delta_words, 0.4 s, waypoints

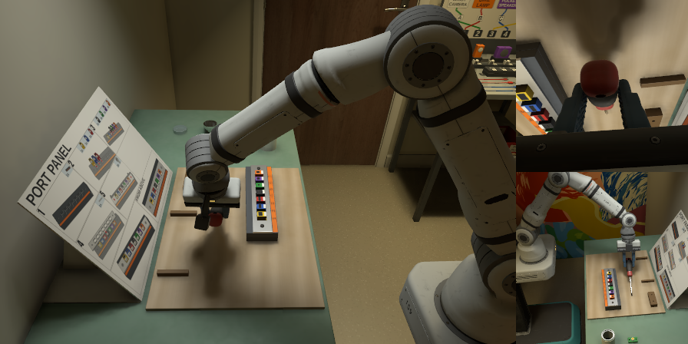R -76 594 634, 1 92 38, -100 1 1, 32. Base. Camera 674, 2 60 80, 100 -3 0

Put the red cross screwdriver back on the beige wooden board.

R down 44 near 16 tipaway 0 close 5 B501500500
